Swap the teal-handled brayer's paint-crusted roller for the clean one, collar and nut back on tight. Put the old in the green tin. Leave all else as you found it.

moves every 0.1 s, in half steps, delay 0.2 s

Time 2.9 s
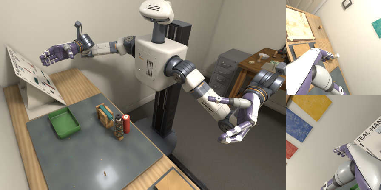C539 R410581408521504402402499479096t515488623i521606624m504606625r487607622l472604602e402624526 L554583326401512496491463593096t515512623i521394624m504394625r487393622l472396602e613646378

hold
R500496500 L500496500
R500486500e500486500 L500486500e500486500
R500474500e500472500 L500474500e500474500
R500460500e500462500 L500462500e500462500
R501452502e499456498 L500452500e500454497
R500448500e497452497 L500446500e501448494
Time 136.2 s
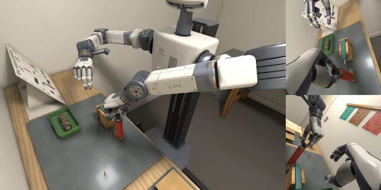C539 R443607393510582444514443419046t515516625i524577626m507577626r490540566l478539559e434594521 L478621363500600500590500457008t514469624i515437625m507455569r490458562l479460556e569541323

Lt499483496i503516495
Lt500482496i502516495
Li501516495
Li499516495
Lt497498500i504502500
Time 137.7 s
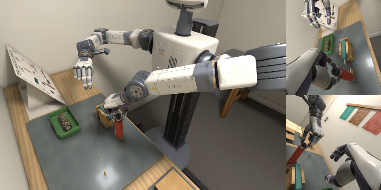C539 R443607393510582444514443419046t515516625i524577626m507577626r490540566l478539559e434594521 L477621363500600500590500457013t514472624i516434625m507455569r490458562l479460556e569541323

Li503515496
Lt498485496i504515495
Li504515495
Lt499484496i504515495
Lt499483496i503516495
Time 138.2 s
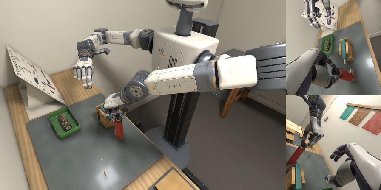C539 R443607393510582444514443419046t515516625i524577626m507577626r490540566l478539559e434594521 L477621363500600500590500457008t513469624i517437625m507455569r490458562l479460556e569541323

Lt499482496i502516495
Lt501482497i501516495
Li499516495
Lt498497500i503503500
Lt497500500i504500500
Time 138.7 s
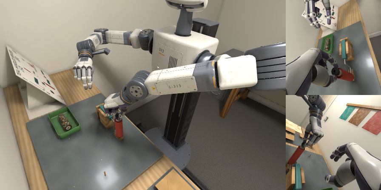C539 R443607393510582444514443419046t515516625i524577626m507577626r490540566l478539559e434594521 L478621363500600500590500457004t505466624i525440625m507455569r490458562l479460556e569541323

Lt497502500i504498500
Lt500504500i501496500
Lt505507500i494493500
Lt511507500i488493500
Lt514506500i487495500
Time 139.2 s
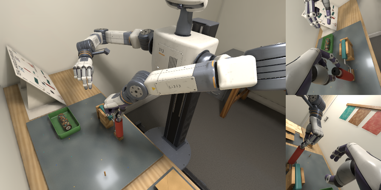C539 R443607393510582444514443419046t515516625i524577626m507577626r490540566l478539559e434594521 L477621363500600500590500457004t500466624i530439625m507455569r490458562l479460556e569541323

Lt510500499i491500499
Lt506492498i497508498
Lt502485497i500515497
Lt502484496i502516496
Lt498485496
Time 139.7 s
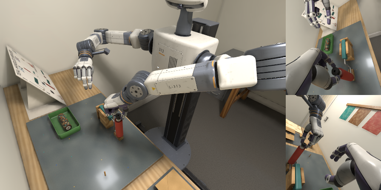C539 R443607393510582444514443419046t515516625i524577626m507577626r490540566l478539559e434594521 L477621363500600500590500457011t515471624i516435625m507455569r490458562l479460556e569541323

Li503515495
Lt497485496i503515495
Lt498484496i504515495
Lt498483496i504516495
Lt499483496i504516495
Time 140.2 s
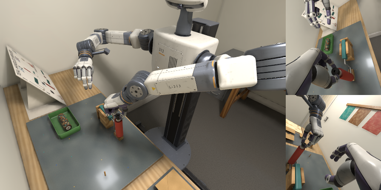C539 R443607393510582444514443419046t515516625i524577626m507577626r490540566l478539559e434594521 L477621363500600500590500457008t513469624i517437625m507455569r490458562l479460556e569541323

Lt500482496i502517495
Lt502482497
Li498516495
Lt497499500i503501500
Lt497502500i505498500
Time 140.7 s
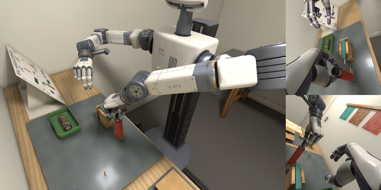C539 R443607393510582444514443419046t515516625i524577626m507577626r490540566l478539559e434594521 L478621363500600500590500457003t504465624i525440625m507455569r490458562l479460556e569541323

Lt499505500i503496500
Lt504507500i498494500
Lt510508500i491493500
Lt514507500i487494500
Lt511503500i489498500
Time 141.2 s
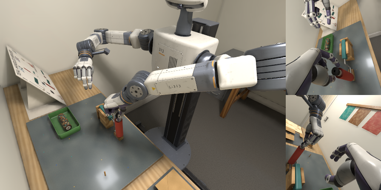C539 R443607393510582444514443419046t515516625i524577626m507577626r490540566l478539559e434594521 L477621363500600500590500457006t501467624i529438625m507455569r490458562l479460556e569541323

Lt507495499i494505499
Lt503487498i499512498
Lt502483496i502516496
Lt498486497i502515496
Lt498486496
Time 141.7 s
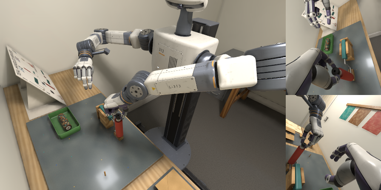C539 R443607393510582444514443419046t515516625i524577626m507577626r490540566l478539559e434594521 L477621363500600500590500457009t515470624i516436625m507455569r490458562l479460556e569541323

Lt498486496i503515495
Lt499485496i504515495
Lt499484496i504515495
Lt499483496i503515495
Lt501483497i502516495
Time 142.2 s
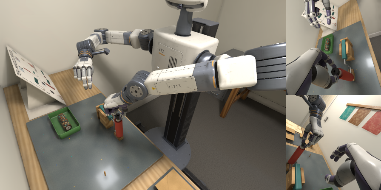C539 R443607393510582444514443419046t515516625i524577626m507577626r490540566l478539559e434594521 L477621363500600500590500457007t511468624i518438625m507455569r490458562l479460556e569541323

Lt503483497
Lt504484497i499515495
Lt498499500i503501500
Lt497502500i505499500
Lt497503500i505498500
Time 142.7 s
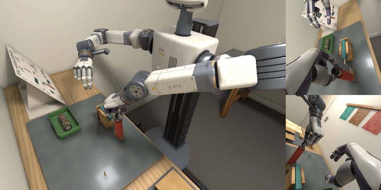C539 R443607393510582444514443419046t515516625i524577626m507577626r490540566l478539559e434594521 L478621363500600500590500457001t503464624i525441625m507455569r490458562l479460556e569541323

Lt500505500i500496500
Lt506507500i493493500
Lt512507500i487493500
Lt513505500i487495500
Lt509499500i492502500
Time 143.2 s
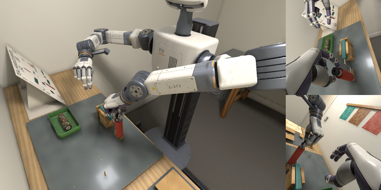C539 R443607393510582444514443419046t515516625i524577626m507577626r490540566l478539559e434594521 L477621363500600500590500457007t502468624i528437625m507455569r490458562l479460556e569541323

Lt505491498i498510498
Lt502485497i501516497
Lt498485497i502515496
hold
Lt498486496i503514495
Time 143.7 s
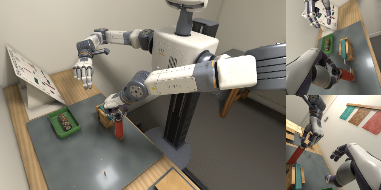C539 R443607393510582444514443419046t515516625i524577626m507577626r490540566l478539559e434594521 L477621363500600500590500457008t515469624i516437625m507455569r490458562l479460556e569541323

Lt499485496i504515495
Lt499484496i504515495
Li504515495
Lt500483496i503516495
Lt502483497
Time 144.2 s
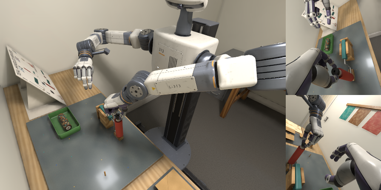C539 R443607393510582444514443419046t515516625i524577626m507577626r490540566l478539559e434594521 L477621363500600500590500457007t510468624i519438625m507455569r490458562l479460556e569541323

Lt503483497i500516495
Lt498498500i503503500
Lt497500500i504500500
Lt496502500i504498500
Lt498503500i501497500
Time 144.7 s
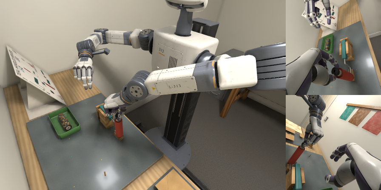C539 R443607393510582444514443419046t515516625i524577626m507577626r490540566l478539559e434594521 L478621363500600500590500457001t503464624i527441625m507455569r490458562l479460556e569541323

Lt504506500i496494500
Lt511508500i490493500
Lt514507500i487494500
Lt511502500i490499500
Lt506494499i495507499
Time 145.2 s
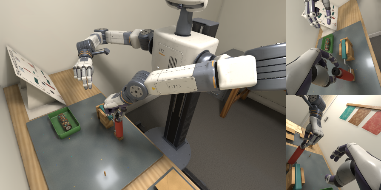C539 R443607393510582444514443419046t515516625i524577626m507577626r490540566l478539559e434594521 L477621363500600500590500457010t505470624i525435625m507455569r490458562l479460556e569541323

Lt503486497i500514497
Lt501484496i501516496
Lt498486496i502515495
Lt498486496i503515495
Lt497485496i504515495
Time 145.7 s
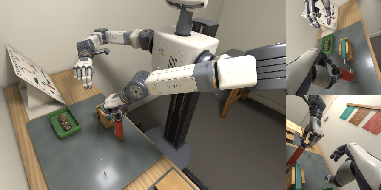C539 R443607393510582444514443419046t515516625i524577626m507577626r490540566l478539559e434594521 L477621363500600500590500457008t515469624i515437625m507455569r490458562l479460556e569541323

hold
Lt498483496i504515495
Li503516495
Lt500483497i503516495
Lt502483497i501516495
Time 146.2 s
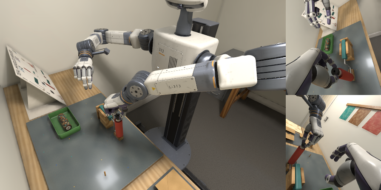C539 R443607393510582444514443419046t515516625i524577626m507577626r490540566l478539559e434594521 L478621363500600500590500457007t510468624i519437625m507455569r490458562l479460556e569541323

Li499516495
Lt497498500i503501500
Lt496502500i504498500
Lt497503500i503497500
Lt502505500i498495500
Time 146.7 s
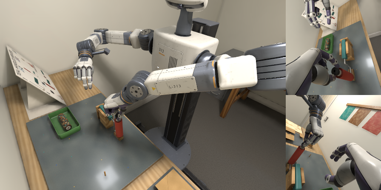C539 R443607393510582444514443419046t515516625i524577626m507577626r490540566l478539559e434594521 L478621363500600500590500457001t503464624i528442625m507455569r490458562l479460556e569541323

Lt508507500i492493500
Lt513507500i487494500
Lt512504500i488497500
Lt508498499i493503499
Lt504489498i498511498
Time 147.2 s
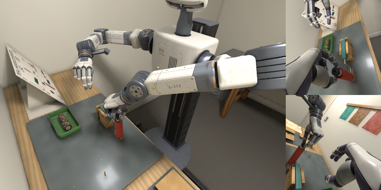C539 R443607393510582444514443419046t515516625i524577626m507577626r490540566l478539559e434594521 L477621363500600500590500457012t508471624i523434625m507455569r490458562l479460556e569541323

Lt502484496i501516496
Lt498485496i502516496
Li503515496
Lt498485496
Li504515495
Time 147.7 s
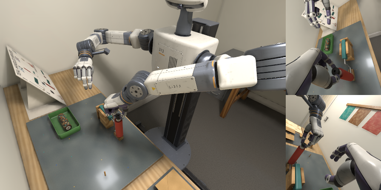C539 R443607393510582444514443419046t515516625i524577626m507577626r490540566l478539559e434594521 L477621363500600500590500457008t515469624i515437625m507455569r490458562l479460556e569541323

Lt498484496i504515495
Lt499483496i505516495
Lt499482497i503516495
Lt501482497i501517495
hold
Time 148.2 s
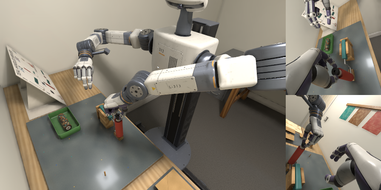C539 R443607393510582444514443419046t515516625i524577626m507577626r490540566l478539559e434594521 L477621363500600500590500457007t509468624i521438625m507455569r490458562l479460556e569541323

Lt498497500i503503500
Lt497501500i504500500
Lt497503501i504498500
Lt500504500i500496499
Lt506506500i495493500
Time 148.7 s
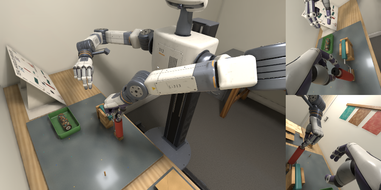C539 R443607393510582444514443419046t515516625i524577626m507577626r490540566l478539559e434594521 L478621363500600500590500457001t501464624i528441626m507455569r490458562l479460556e569541323

Lt512507500i489493500
Lt514506500i488495500
Lt510501499i491500499
Lt505493498i496508498
Lt502485497i500514497
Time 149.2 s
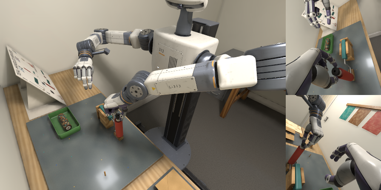C539 R443607393510582444514443419046t515516625i524577626m507577626r490540566l478539559e434594521 L477621363500600500590500457013t511472625i520433625m507455569r490458562l479460556e569541323

Lt502484497i502516497
Lt498486496
Lt497486496i503515496
Lt497485496i503515495
Lt499484496i504515495
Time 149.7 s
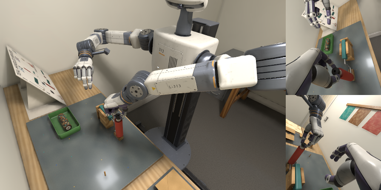C539 R443607393510582444514443419046t515516625i524577626m507577626r490540566l478539559e434594521 L478621363500600500590500457008t515469624i516437625m507455569r490458562l479460556e569541323

Lt500484496i504515495
Lt501483496
Lt502483497i502516495
Lt503483497
Li499515495
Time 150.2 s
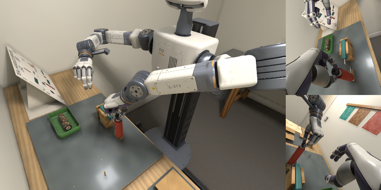C539 R443607393510582444514443419046t515516625i524577626m507577626r490540566l478539559e434594521 L478621363500600500590500457005t507466624i522439625m507455569r490458562l479460556e569541323

Lt498500500i503500500
Lt496503500i504497500
Lt498505500i503496500
Lt503507500i498494500
Lt510508500i491493500
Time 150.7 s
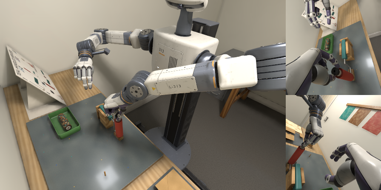C539 R443607393510582444514443419046t515516625i524577626m507577626r490540566l478539559e434594521 L478621363500600500590500457001t501464624i529442625m507455569r490458562l479460556e569541323

Lt514507500i487494500
Lt512503500i489497500
Lt507496499i494504499
Lt503487498i499512498
Lt501483497i501516497
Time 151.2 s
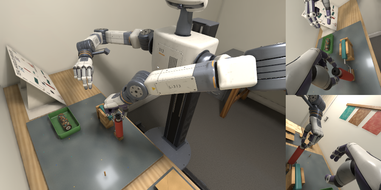C539 R443607393510582444514443419046t515516625i524577626m507577626r490540566l478539559e434594521 L478621363500600500590500457014t513473624i518433625m507455569r490458562l479460556e569541323

Lt498486497i502515497
Li503514496
Lt498486496i503515495
Lt498485496i503515495
Lt498484496i503515495
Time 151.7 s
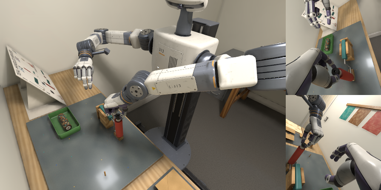C539 R443607393510582444514443419046t515516625i524577626m507577626r490540566l478539559e434594521 L478621363500600500590500457008t514469624i516437626m507455569r490458562l479460556e569541323

Lt499483496i504515495
Lt500482497i503516495
Li501516495
Lt504483497i499516495
Lt498498500i503502500
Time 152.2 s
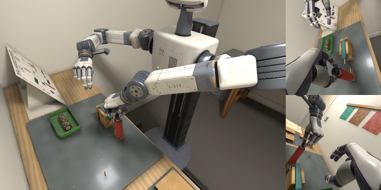C539 R443607393510582444514443419046t515516625i524577626m507577626r490540566l478539559e434594521 L478621363500600500590500457004t506466624i524439625m507455569r490458562l479460556e569541323

Lt496501500i504499500
Lt497503500i503497500
Lt501505500i500495500
Lt507507500i493493500
Lt513507500i488493500
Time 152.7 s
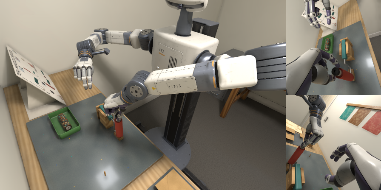C539 R443607393510582444514443419046t515516625i524577626m507577626r490540566l478539559e434594521 L478621363500600500590500457002t500465624i530441625m507455569r490458562l479460556e569541323

Lt513505500i487495500
Lt509499499i492502499
Lt504491498i497510498
Lt502485497i501516497
Lt498485496i502516496
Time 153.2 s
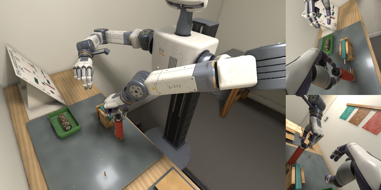C539 R443607393510582444514443419046t515516625i524577626m507577626r490540566l478539559e434594521 L478621363500600500590500457014t514472624i516433625m507455569r490458562l479460556e569541323

Li503515496
Lt498485496
Li504515495
Lt499484496i504515495
Lt499483496i504516495
